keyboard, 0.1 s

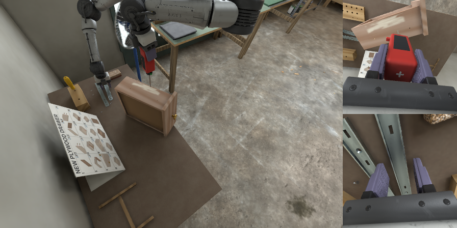R -439 897 792, 0 100 0, 90 0 44, 45. L -71 398 528, 15 99 9, 57 -1 -82, 42. Base. Camera 1700, 4 85 53, 100 -5 0

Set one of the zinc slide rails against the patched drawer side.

R> f3 L> x10
